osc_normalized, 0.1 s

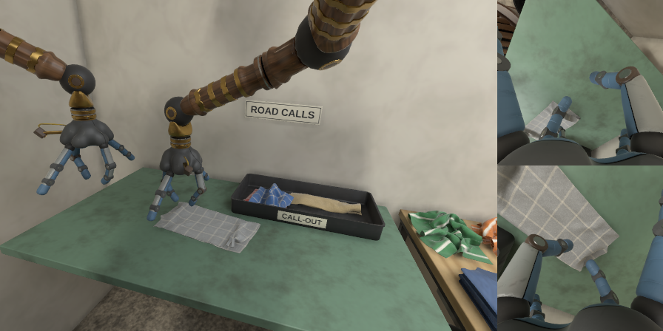R 594 172 80, 0 0 -100, 11 99 0, 41, tips 0 -31 179, 145 0 158, 0 30 179, -146 0 158. L 517 428 148, 0 0 -100, 11 99 0, 55, tips 0 37 179, 146 0 157, 0 -37 179, -146 0 157. Base. Camera -42 -196 485, 90 22 -36, 26 -96 6

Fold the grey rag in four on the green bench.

[0.007, 0.022, -0.031, -0.001, 0.003, 0.005, 0.64, 0.000, -0.006, -0.006, 0.000, 0.000, 0.000, 0.000, -0.020, -0.012, 0.000, 0.000, 0.000, 0.000, 0.000, 0.000, 0.000, 0.000, 0.000, 0.44, 0.000, 0.000, 0.000, 0.000, 0.000, 0.000, 0.000, 0.000, 0.000, 0.000, 0.000, 0.000, 0.000, 0.000, 0.000]
